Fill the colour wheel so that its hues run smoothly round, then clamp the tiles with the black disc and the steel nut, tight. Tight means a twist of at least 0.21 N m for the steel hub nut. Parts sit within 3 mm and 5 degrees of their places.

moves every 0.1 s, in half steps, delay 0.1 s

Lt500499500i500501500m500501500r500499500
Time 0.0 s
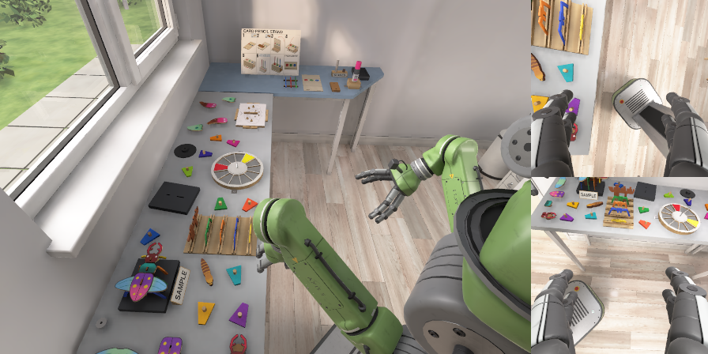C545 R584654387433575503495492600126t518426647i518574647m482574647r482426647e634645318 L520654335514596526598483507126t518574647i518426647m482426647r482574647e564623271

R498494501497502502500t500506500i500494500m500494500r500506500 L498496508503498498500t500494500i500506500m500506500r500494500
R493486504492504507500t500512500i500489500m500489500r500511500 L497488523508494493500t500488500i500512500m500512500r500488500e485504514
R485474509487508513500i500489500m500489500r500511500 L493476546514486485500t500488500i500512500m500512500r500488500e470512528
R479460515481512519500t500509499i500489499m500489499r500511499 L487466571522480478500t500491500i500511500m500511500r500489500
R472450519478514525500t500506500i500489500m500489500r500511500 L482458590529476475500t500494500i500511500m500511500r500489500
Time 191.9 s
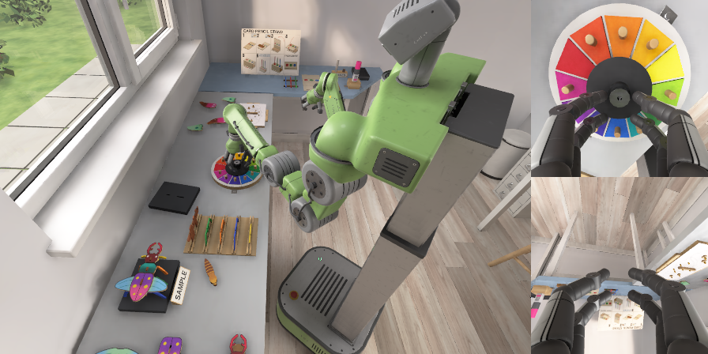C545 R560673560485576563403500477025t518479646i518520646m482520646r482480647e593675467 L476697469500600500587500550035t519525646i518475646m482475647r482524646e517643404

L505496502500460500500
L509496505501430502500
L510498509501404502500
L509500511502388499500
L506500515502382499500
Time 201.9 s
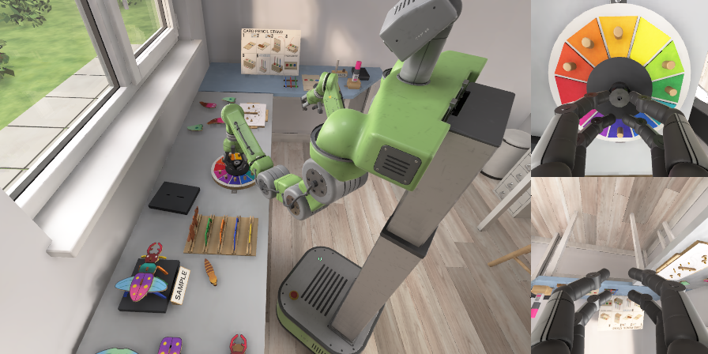C545 R560673560485576563403500477025t518479646i518520646m482520646r482480647e593675467 L473697469500600499600500493021t518518646i518481646m482492643r482507643e513662409

L501496497503500501500t500469483i500541474m500528481r500472480
Lt500467482i500543473m500530480r500470479
L497496499500516500500
L493496499500542500500t500468482
L489496500500572500500m500529480r500471480
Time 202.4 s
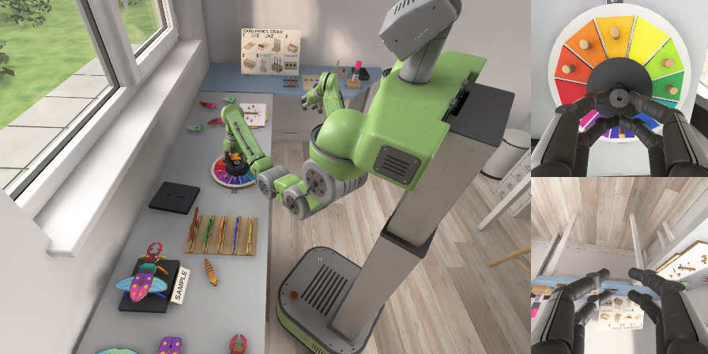C545 R560673560485576563403500477025t518479646i518520646m482520646r482480647e593675467 L473697469500600500599500485019t519517646i518482645m482495641r482505641e513662409

Re498502501 L486496504500598500500e494474502
L486496508500612500500t500469483i500542474m500528481r500471481
L488496512502616499500
L492496512502618499500
L495496515503618501500
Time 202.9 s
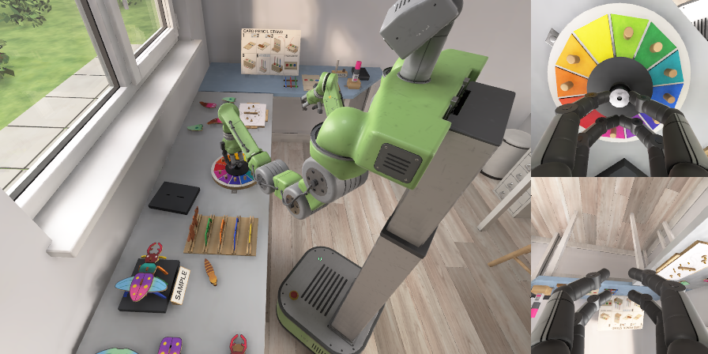C545 R560673560485576563403500477025t518479646i518520646m482520646r482480647e593675467 L469697471500600500548500412019t519517646i518482645m482495641r482505642e511657410

L500496515501616502500
L504496516500616500500t499470484i500541476m500527482r500472481
L506496515500618500500
L510496513500618500500
L514496512500618500500
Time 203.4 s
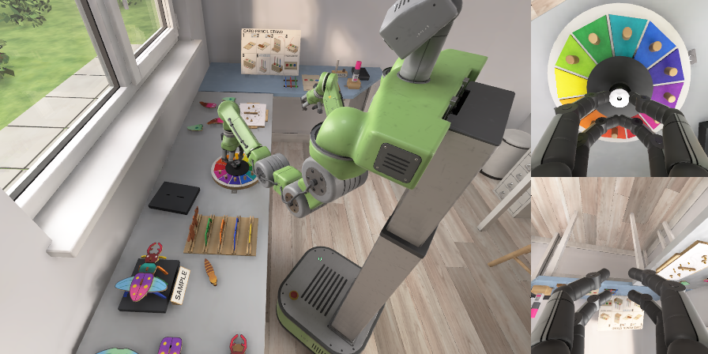C545 R560673560485576563403500477025t518479646i518520646m482520646r482480647e593675467 L469697475499600500446500416019t518517646i518482646m482495641r482505642e511652412

L516496508500618500500
L517496504500618500500
L520496500500618500500
L520498496500616500500m500527483r500473482
L518498492499616498500
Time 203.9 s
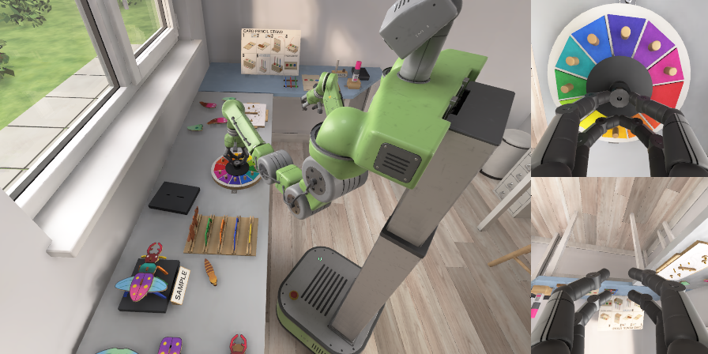C545 R560673560485576563403500477025t518479646i518520646m482520646r482480647e593675467 L473697478499600500400499507019t518517646i518482646m482495641r482505642e513648412

L517498489498618501500
L516498487498618501500
L513496484500618500500t500471485i499540477m500526483
L509496481499618498500
L506498482500604500500
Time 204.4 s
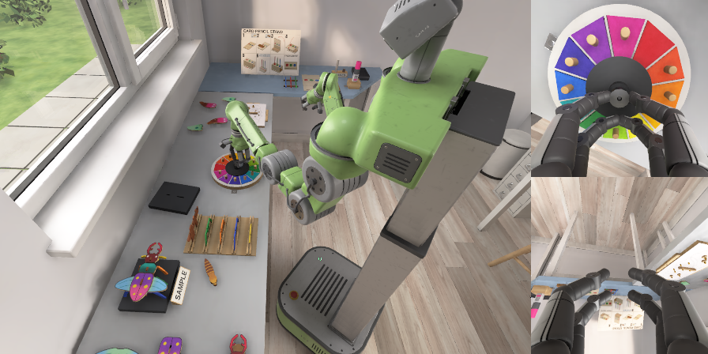C545 R560673560485576563403500477025t518479646i518520646m482520646r482480647e593675467 L477697475500600500457500590019t518517646i518482646m482495642r482505642e516645409

L504498483500584500500t500471485i499540477r500474483
L502496488500554500500i499540477
Li499539477
Li499539477
hold
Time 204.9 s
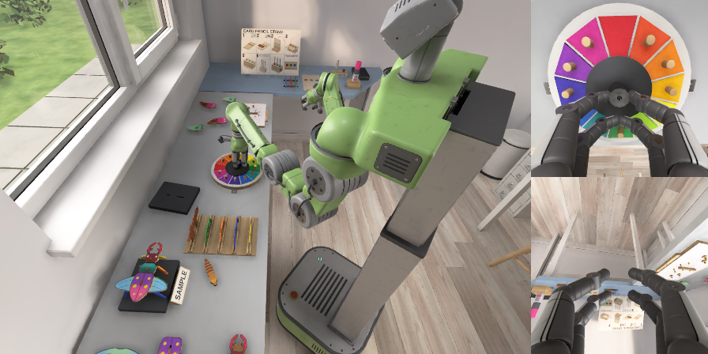C545 R560673560485576563403500477025t518479646i518520646m482520646r482480647e593675467 L478697473500600500507500600019t519517646i518482646m482495642r482505642e517643407

L500498496
hold
L500498496500504500500
L500498496500512500500
L500496494501520502500
L499496492501530502500
L499498492500536500500
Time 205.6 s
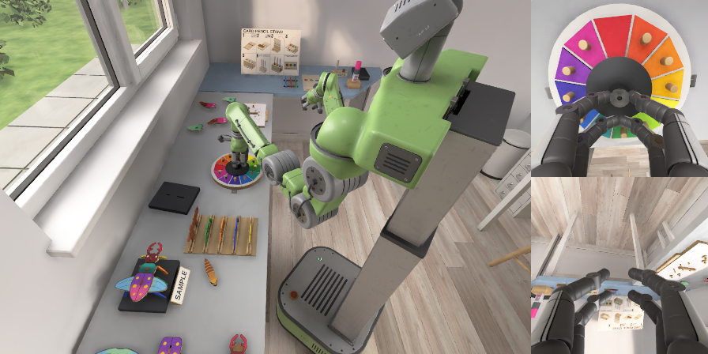C545 R560673560485576563403500477025t518479646i518520646m482520646r482480647e593675467 L478697472500600500517500599019t520517646i518482646m482495642r482505642e517643406

L499498492500532500500
L500496494500524500500
L500498496500514500500
hold
hold
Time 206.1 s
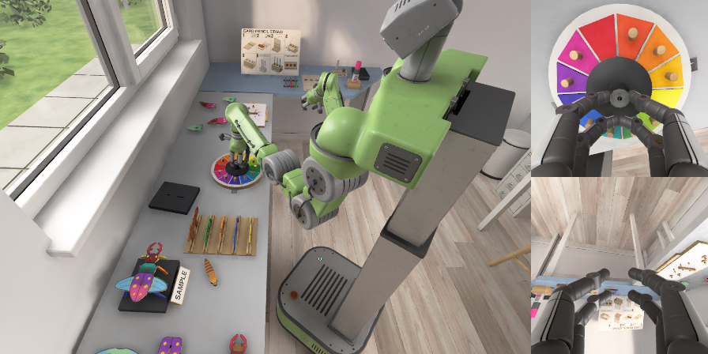C545 R560673560485576563403500477025t518479646i518520646m482520646r482480647e593675467 L477697472500600500536500593020t520517646i518482646m482495642r482505642e517642406

Lt499479491i500529486m500519489r500481489
Lt500494498i500509497m500506497r500494497
Lt500501500i500499500m500499500r500501500
Lt500501500i500499500m500499500r500501500
Lt499502500i500499500m500499500r500501500
Lt500502500i500499500m500498500r500501500
Lt499506500i500494500m500491501r500509501
Lt499509500i500490500m500484503r500516503
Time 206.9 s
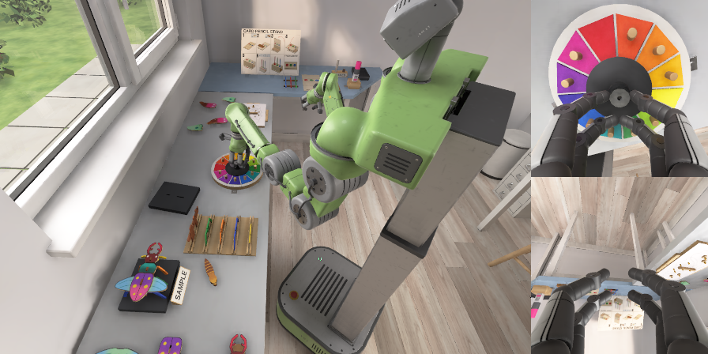C545 R560673560485576563403500477025t518479646i518520646m482520646r482480647e593675468 L477697472500600500537500593026t520521647i518479646m482492642r482507643e518642406

Lt499506500i500492500m500484503r500517503
Lt499503500i500497500m500487503r500513503
hold
Lm500496501r500504501
L501494497
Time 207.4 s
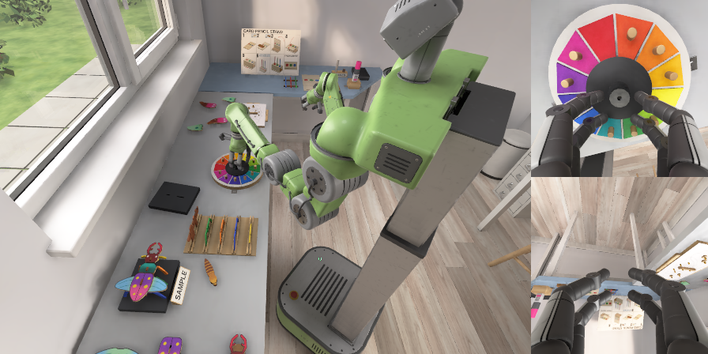C545 R560673560485576563403500477025t518479646i518520646m482520646r482480647e593675468 L477697472500600500537500593041t519528647i518471646m482474646r482525646e518642406

L501480497
L500462496t500502500i500498500m500496500r500504500
L500442496
L498428494499494498500r500503500e492470508
Re499504503 L494422490498480496500e486462508
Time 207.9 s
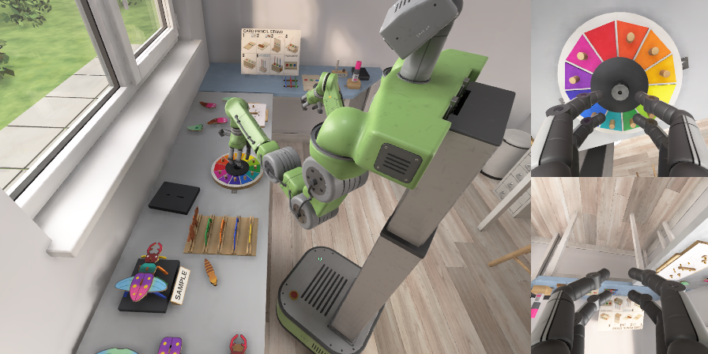C545 R560673560485576563403500477025t518479646i518520646m482520646r482480647e593675468 L478690471500600500537500593043t519530647i518470646m482471646r482529647e517638406

L487432484497464493500e481466506
L484456477497450488500
L479482472498442486500
L478494468500438485500
L478496468502436484500
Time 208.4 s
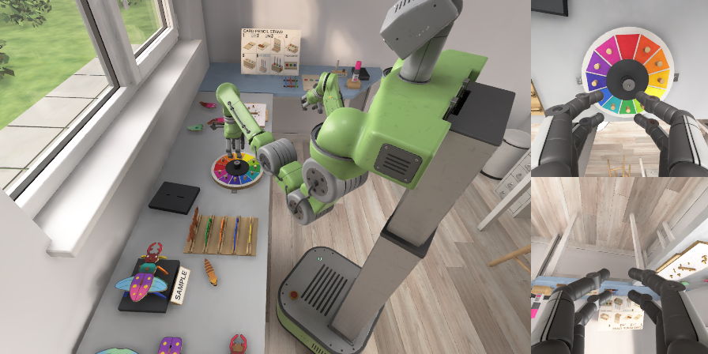C545 R560673560485576563403500477025t518479646i518520646m482520646r482480647e593676468 L474676467508600500503500600045t519530647i518470646m482469646r482530647e513632406

L480496467505436485500
Re498502501 L480496467505436485500e486512471
L480496467507436486500e489512468
L480496467508436488500e495516463
Re498494496 L482496467510438487500e499530461
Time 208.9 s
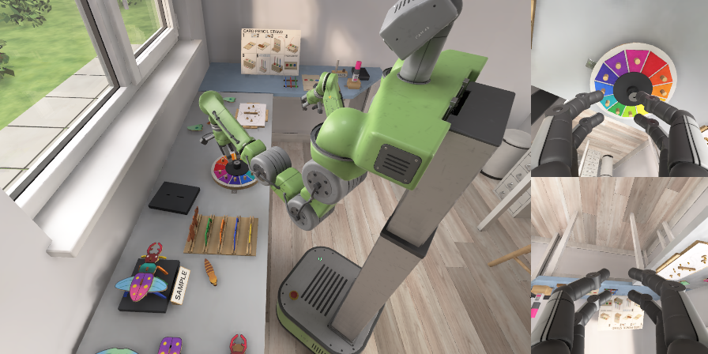C545 R560673560485576563403500477025t518479646i518520646m482520646r482480647e593676468 L469675460518598512447499585045t519530647i518470646m482469646r482530647e509636399

L482496467511438489500e502538462
Re500494496 L482498467511436491500
L482498468512436493500
L482494468515436494500
L482500468515436494500
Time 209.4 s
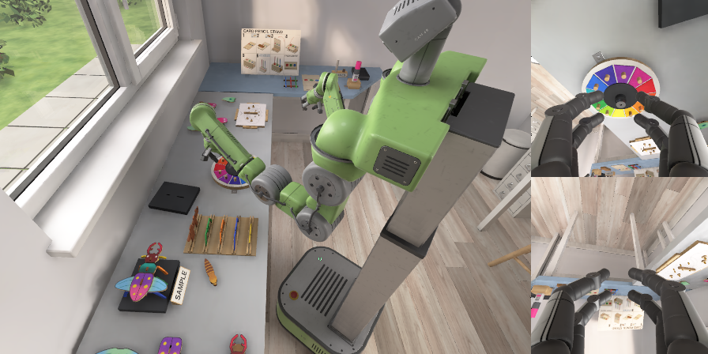C545 R560673560485576563403500477025t518479646i518520646m482520646r482480647e593675467 L463674452514594532409499542045t519530647i518470646m482469646r482530647e510646388

L482498468514436496500
L483496470514436498500
L485496469515438500500
Re498498501 L485496469514438503500e527552478
L485496469515436505500
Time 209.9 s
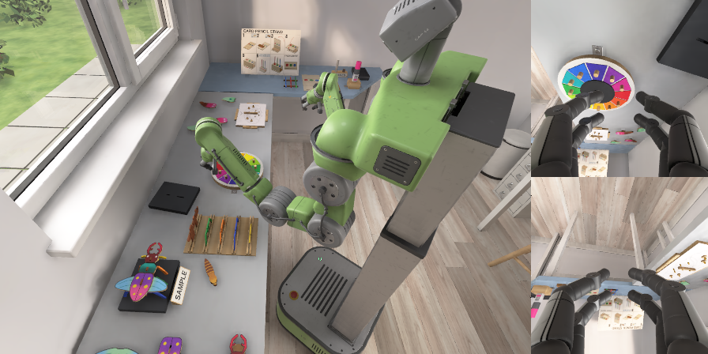C545 R560673560485576563403500477025t518479646i518520646m482520646r482480647e593675467 L458674445493588547401500486045t519530647i518470646m482469646r482530647e516661380

L486496471515436505500
L484496472514436507500
L484498472512436508500
L485496476510440509500
L486496478508446510500
